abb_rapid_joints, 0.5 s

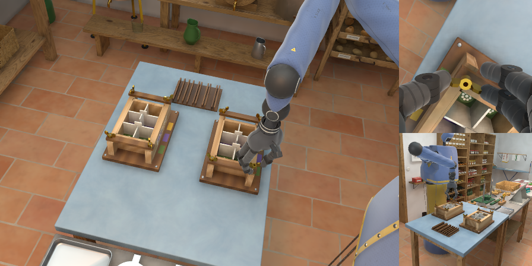R joints 106 42 -118 138 -70 -4 138, 504 -188 119, 0 0 -100, 71 70 0, 34, tips 0 -29 177, 15 27 178, -15 29 178. Torso joints 776. Base. Camera 413 602 1108, 24 -62 -75, -89 -45 9
MoveAbsJ [106.4,41.7,-117.9,138.3,-69.9,-4.4,138.4], vmax, fine, tool0;
g_MoveTo 34.2;
Set_thumb [0.0,-28.8,176.8];
Set_index [15.2,26.8,177.8];
Set_middle [-15.2,28.9,178.1];
Set_torso [775.8];
Set_base [0.0,0.0,0.0];

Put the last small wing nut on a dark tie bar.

MoveAbsJ [105.5,41.6,-118.1,138.0,-69.7,-5.4,138.0], vmax, fine, tool0;
g_MoveTo 37.1;
Set_thumb [0.0,-30.9,176.5];
Set_index [15.2,28.9,177.7];
Set_middle [-15.2,31.0,178.4];
